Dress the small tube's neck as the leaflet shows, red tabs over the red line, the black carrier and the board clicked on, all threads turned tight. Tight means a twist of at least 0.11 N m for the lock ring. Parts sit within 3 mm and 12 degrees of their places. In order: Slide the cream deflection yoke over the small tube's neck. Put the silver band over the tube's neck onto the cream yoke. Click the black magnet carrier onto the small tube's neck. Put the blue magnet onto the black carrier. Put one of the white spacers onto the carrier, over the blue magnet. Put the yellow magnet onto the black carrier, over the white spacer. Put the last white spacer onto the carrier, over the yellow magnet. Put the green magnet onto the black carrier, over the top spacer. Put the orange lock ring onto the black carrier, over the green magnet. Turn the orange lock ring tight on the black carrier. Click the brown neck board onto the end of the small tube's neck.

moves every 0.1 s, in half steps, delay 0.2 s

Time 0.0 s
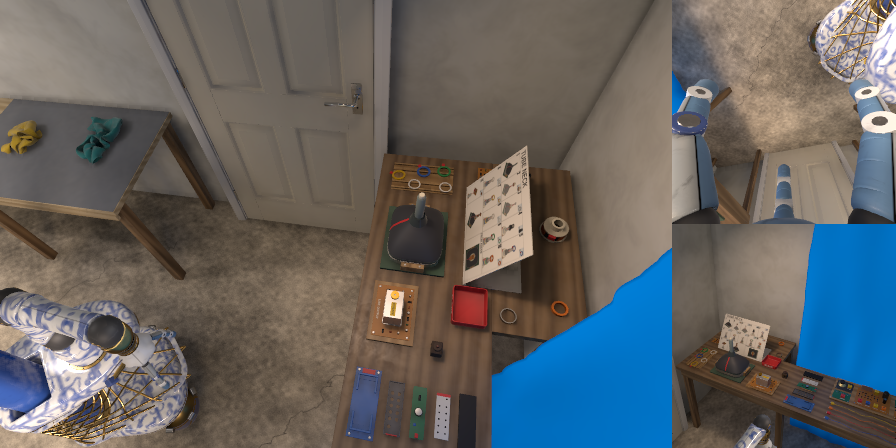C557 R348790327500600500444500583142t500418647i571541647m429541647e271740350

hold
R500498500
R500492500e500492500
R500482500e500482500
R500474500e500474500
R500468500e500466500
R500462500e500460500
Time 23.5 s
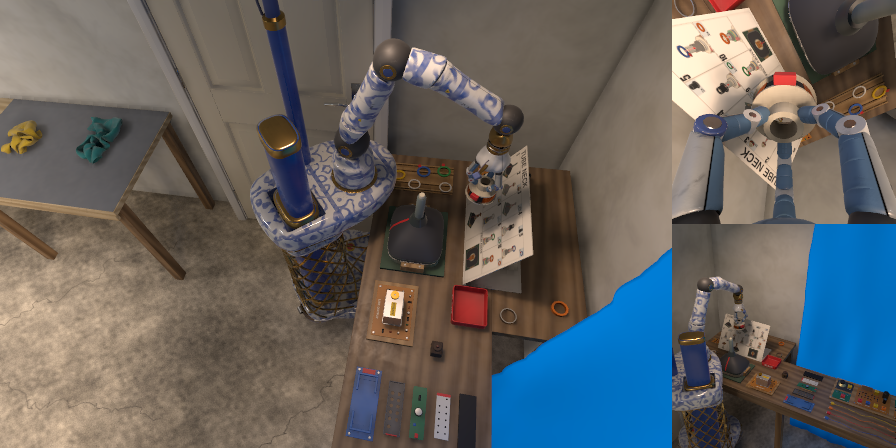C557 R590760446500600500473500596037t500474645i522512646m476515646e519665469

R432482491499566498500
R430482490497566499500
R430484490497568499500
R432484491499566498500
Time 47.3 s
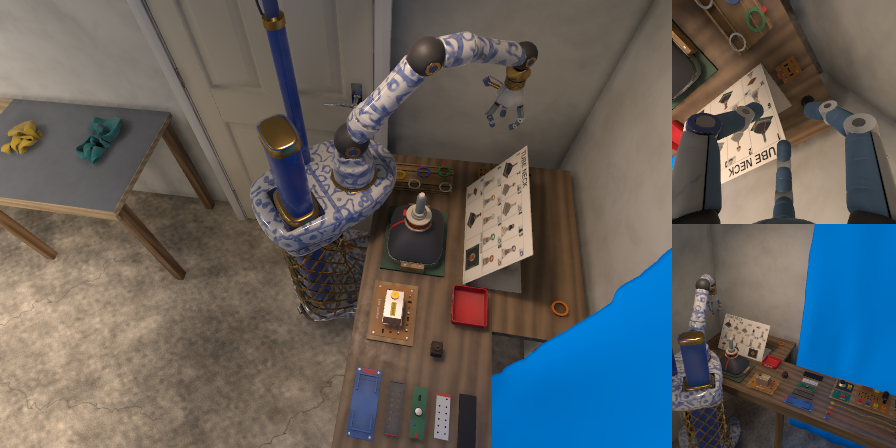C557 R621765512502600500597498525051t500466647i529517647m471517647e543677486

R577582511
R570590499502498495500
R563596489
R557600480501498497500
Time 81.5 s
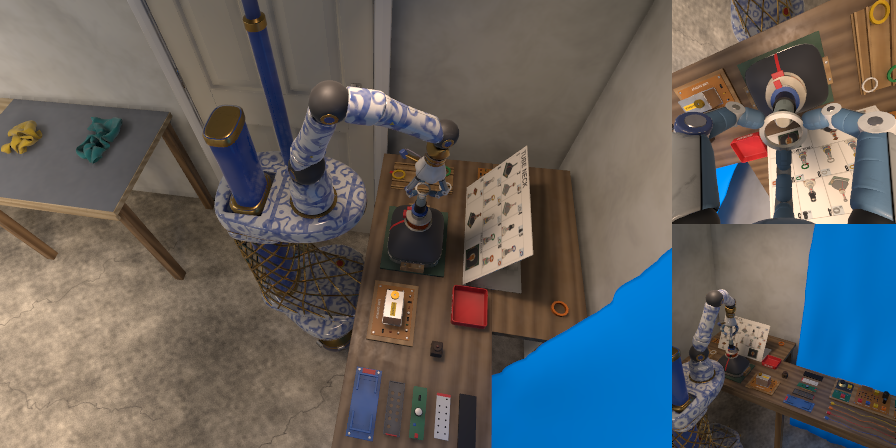C557 R545769445487599502587510548042t500470633i525514632m475514632e482666436

R498554501
R500530500500500500500
R498510501
R500500500
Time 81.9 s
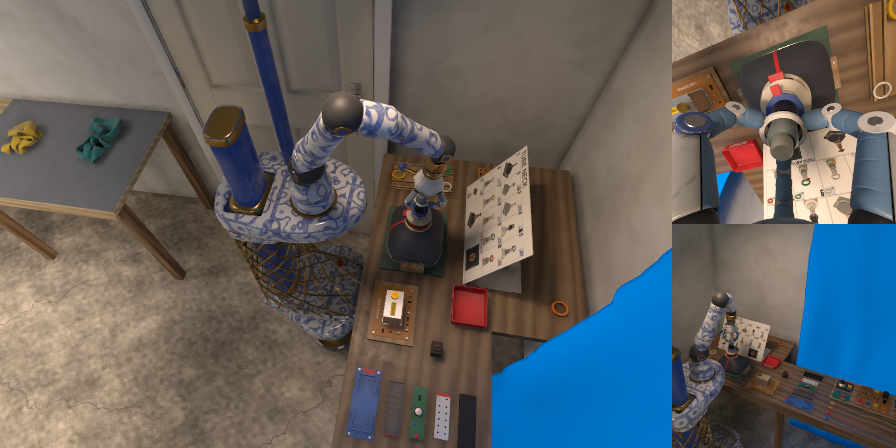C557 R545782445487599502586510549042t500470633i525514632m475514632e489670431

hold
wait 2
R500500500
R502504499
R502506499
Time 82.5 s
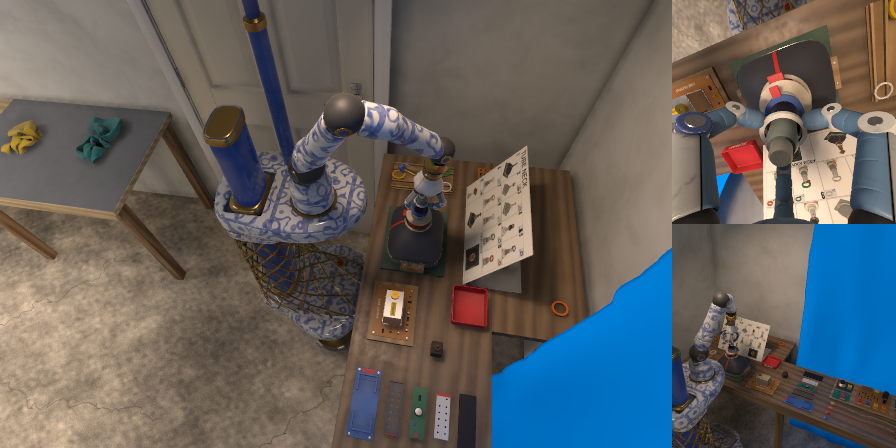C557 R545783445487599502587510549042t500470633i525514632m475514632e490671431

R500506500
R497504499
R496504500
hold
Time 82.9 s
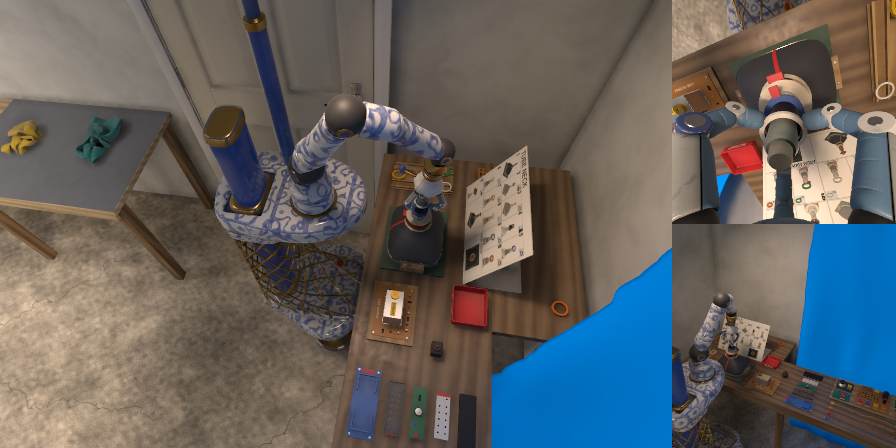C557 R545784445487599502587510549042t500470633i525514632m475514632e491671430

R498504501t500503499i493497497m507496496
R498506501499500498500
R500506500498500496500
R500506500499500494500
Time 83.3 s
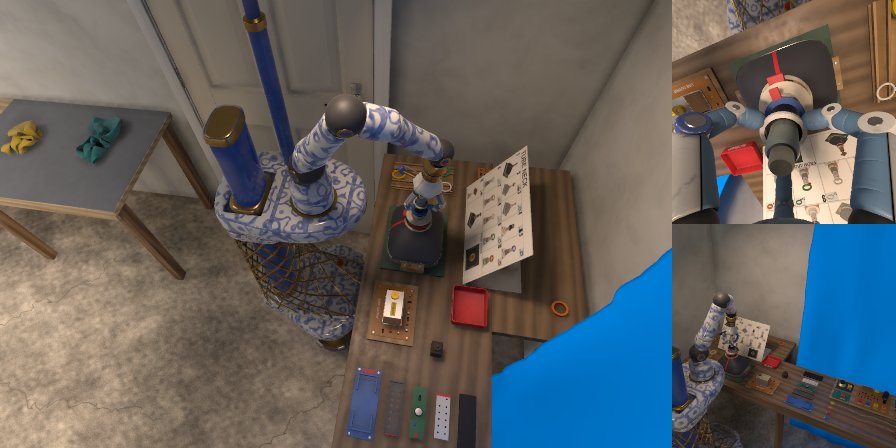C557 R545785445487599502587510549042t500470633i525514632m475514632e491671430

R500508500499500494500
R500508500499500494500
R500508500499500494500
R500508500499500494500
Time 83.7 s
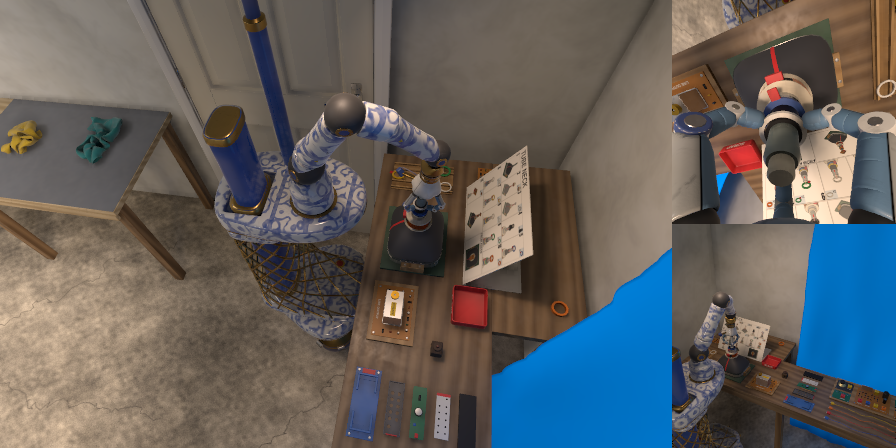C557 R545786445491600501587507549042t500470633i525514632m475514632e491671431

R500510500500500496500
R500510500500500496500
R500510500499500494500
R497508499499500494500
